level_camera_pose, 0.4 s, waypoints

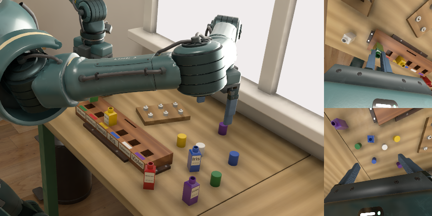R 171 535 971, 0 100 0, -48 0 88, 110. L -163 577 1176, -1 100 1, 81 1 -59, 15. Base. Camera 699, 4 49 87, 100 -7 0
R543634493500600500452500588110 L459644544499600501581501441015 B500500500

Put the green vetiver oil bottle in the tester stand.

L457646542500600500588500452000
